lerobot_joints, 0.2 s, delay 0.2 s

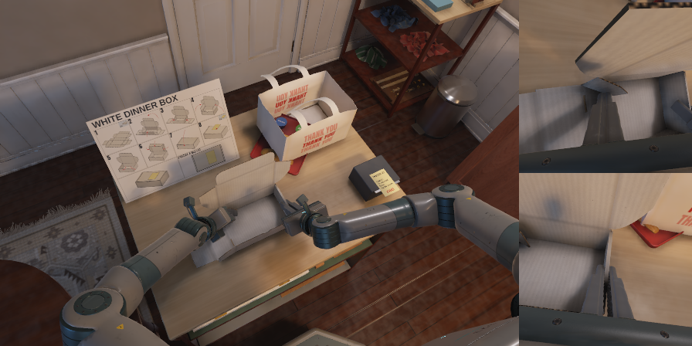R joints 40 25 -83 103 -2 -78 83, 617 -78 44, 71 -1 -71, 0 -100 2, 6. L joints 69 34 -113 83 82 -17 55, 660 102 25, 29 -54 -79, 0 -82 57, 0. Torso joints 916. Base. Camera 225 266 1106, 44 -26 -86, -45 -89 4
{"right_j1.pos": 40.3, "right_j2.pos": 25.5, "right_j3.pos": -82.7, "right_j4.pos": 103.3, "right_j5.pos": -1.8, "right_j6.pos": -78.2, "right_j7.pos": 82.8, "right_grip.pos": 5, "left_j1.pos": 68.8, "left_j2.pos": 33.8, "left_j3.pos": -113.0, "left_j4.pos": 82.8, "left_j5.pos": 82.4, "left_j6.pos": -16.5, "left_j7.pos": 55.3, "left_grip.pos": 0, "t1.pos": 916.1, "forward.pos": 0.0, "left.pos": 0.0, "turn_left.pos": 0.0}

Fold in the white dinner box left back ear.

{"right_j1.pos": 40.2, "right_j2.pos": 25.4, "right_j3.pos": -82.9, "right_j4.pos": 103.0, "right_j5.pos": -2.2, "right_j6.pos": -78.2, "right_j7.pos": 82.9, "right_grip.pos": 4, "left_j1.pos": 68.9, "left_j2.pos": 33.3, "left_j3.pos": -112.9, "left_j4.pos": 81.9, "left_j5.pos": 84.3, "left_j6.pos": -16.6, "left_j7.pos": 53.6, "left_grip.pos": 2, "t1.pos": 915.5, "forward.pos": 0.0, "left.pos": -0.1, "turn_left.pos": 0.0}
